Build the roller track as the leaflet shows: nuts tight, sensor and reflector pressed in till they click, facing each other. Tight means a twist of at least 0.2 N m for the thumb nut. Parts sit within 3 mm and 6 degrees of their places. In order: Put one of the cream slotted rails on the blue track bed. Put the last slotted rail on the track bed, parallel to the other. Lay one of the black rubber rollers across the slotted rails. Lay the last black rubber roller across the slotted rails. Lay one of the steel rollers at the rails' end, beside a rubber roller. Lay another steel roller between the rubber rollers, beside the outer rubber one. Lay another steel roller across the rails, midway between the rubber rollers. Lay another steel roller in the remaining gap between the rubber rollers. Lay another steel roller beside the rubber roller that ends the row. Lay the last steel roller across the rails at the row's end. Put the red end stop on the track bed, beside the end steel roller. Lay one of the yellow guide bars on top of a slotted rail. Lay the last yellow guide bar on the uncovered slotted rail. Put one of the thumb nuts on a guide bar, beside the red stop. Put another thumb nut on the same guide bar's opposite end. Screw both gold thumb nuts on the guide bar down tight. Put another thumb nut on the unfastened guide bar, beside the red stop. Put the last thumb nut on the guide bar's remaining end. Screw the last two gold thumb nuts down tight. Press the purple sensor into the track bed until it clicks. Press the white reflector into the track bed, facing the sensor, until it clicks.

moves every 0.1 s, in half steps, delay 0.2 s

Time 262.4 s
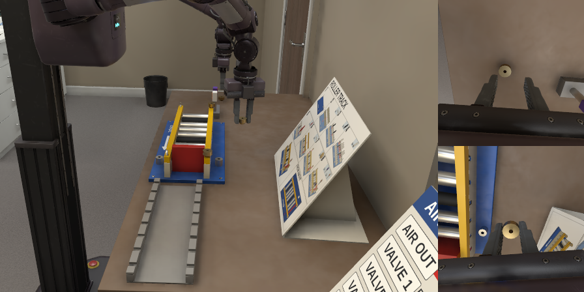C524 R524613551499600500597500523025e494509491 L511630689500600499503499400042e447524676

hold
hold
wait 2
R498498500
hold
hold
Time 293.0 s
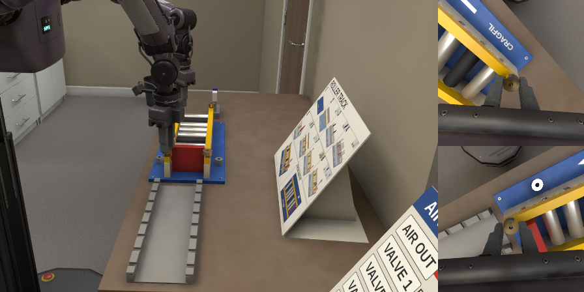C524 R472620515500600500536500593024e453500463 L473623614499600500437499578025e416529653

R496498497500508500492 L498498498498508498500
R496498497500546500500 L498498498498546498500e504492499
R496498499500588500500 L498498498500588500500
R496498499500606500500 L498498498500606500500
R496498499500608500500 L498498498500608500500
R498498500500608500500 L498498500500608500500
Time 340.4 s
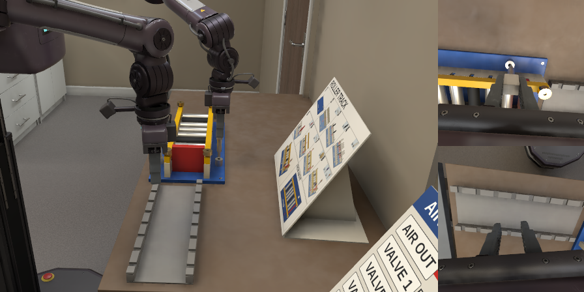C524 R473607452500600500481500598031e418512409 L508615532500600500499500400023e458519581

hold
hold
hold
L497498506
L497498506
hold
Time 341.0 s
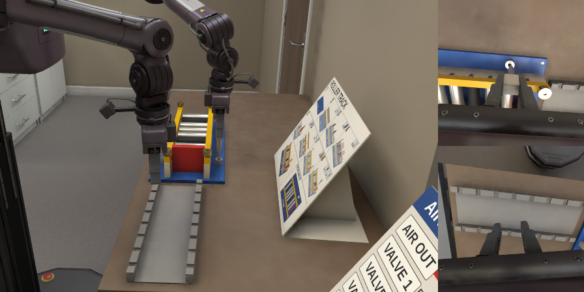C524 R473607451500600500481500598031e418512409 L508615532500600500499500400023e458519581

hold
L497504504
L497510504
L495512503
L495510503
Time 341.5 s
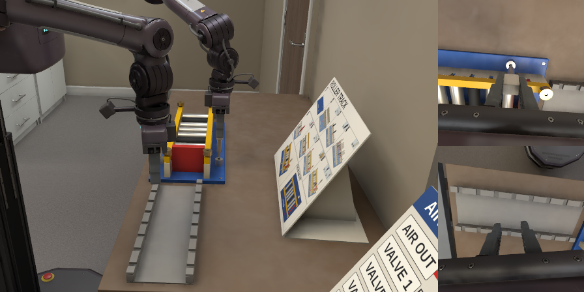C524 R473607451500600500481500598031e418512409 L508617532500600500499500400023e458520581

L497508504
L496508501
L496504501
hold
hold
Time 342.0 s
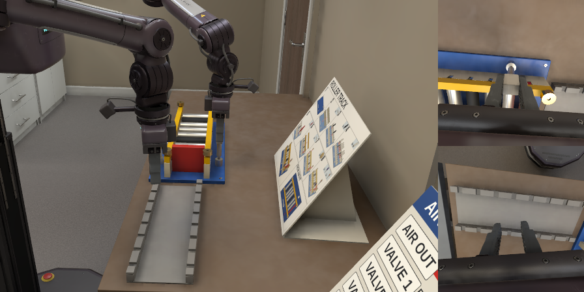C524 R473607451500600500481500598031e418512409 L508619532500600501499501400023e458521581

L495506503
L495512503
L496516501
L496516501
L496518501
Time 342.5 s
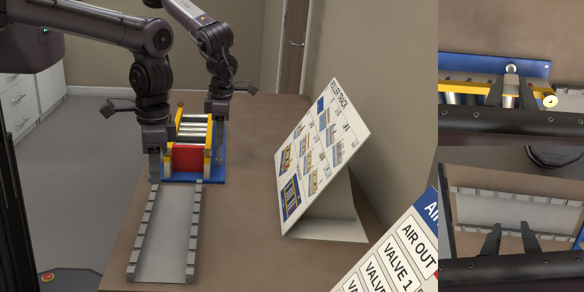C524 R473607451500600500481500598031e418512409 L508621533500600500499500400023e458523580

L495524503
hold
hold
L496516501
L496508501
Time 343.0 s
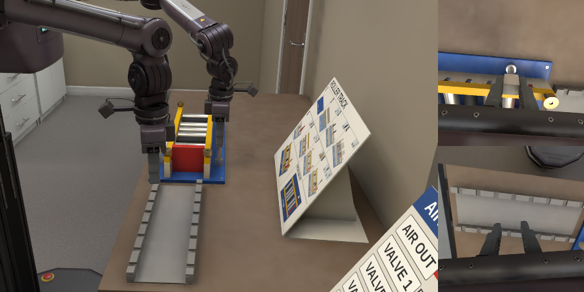C524 R473607451500600500481500598031e419512409 L508622533500600500499500400023e457523579

L496500501
L496494501
L496492501
hold
hold
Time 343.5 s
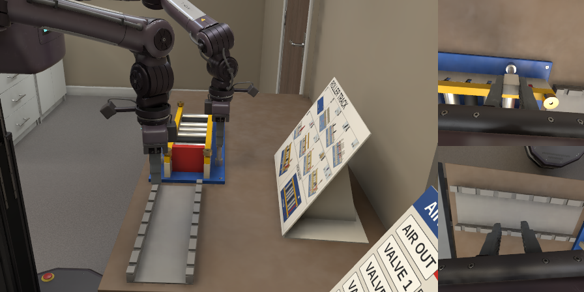C524 R473608451500600500481500598031e418512409 L508622533500600500499500400023e458523580

hold
L496496501
L496498501500500500513
hold
hold
hold
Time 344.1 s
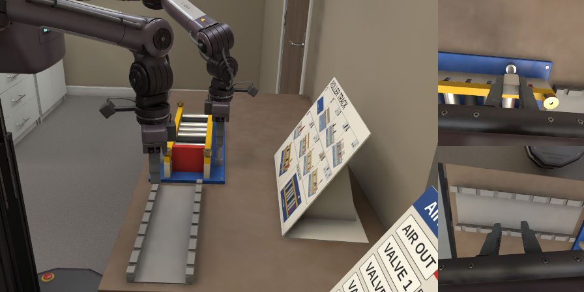C524 R473607451500600500481500598031e418512409 L508622533500600500499500400023e458523580

hold
hold
L497500506
hold
hold
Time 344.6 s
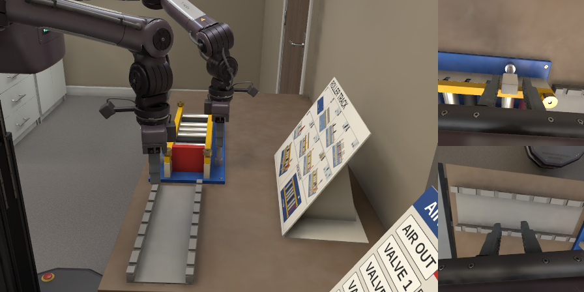C524 R473607451500600500481500598031e418512409 L508621532500600500499500400036e458523580

hold
hold
L495472503
L495444503
L498420502
L496408501
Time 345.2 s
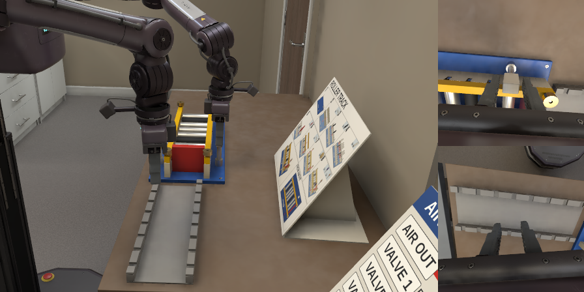C524 R473607451500600500481500598031e418512409 L508617533500600500499500400036e458520582

L497418504e492444497
L495442503e494456491
L496470501e496478489
L498490502
hold
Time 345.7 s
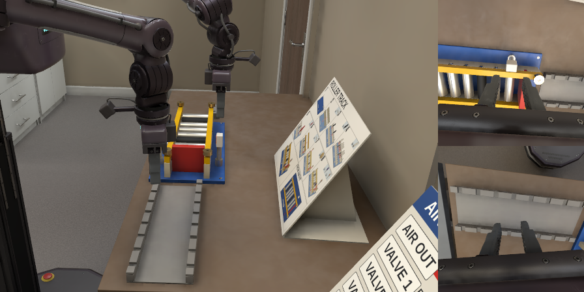C524 R473607451500600500481500598031e418512409 L508598532500600500499500400036e456507583

hold
hold
hold
hold
hold
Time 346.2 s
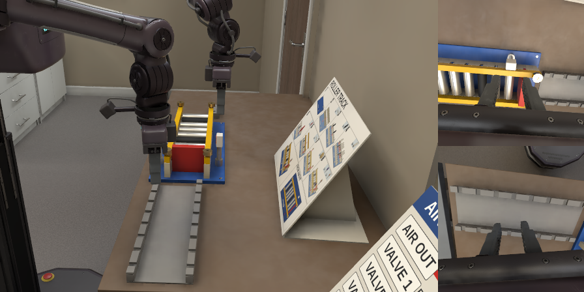C524 R473607451500600500481500598031e418512409 L508598532500600500499500400036e456507583

hold
hold
hold
hold
hold
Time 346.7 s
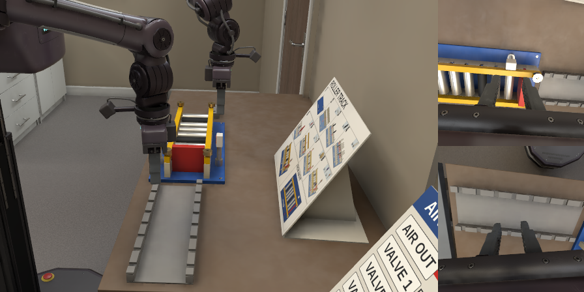C524 R473607451500600500481500598031e418512409 L508598532500600500499500400036e456507583

done
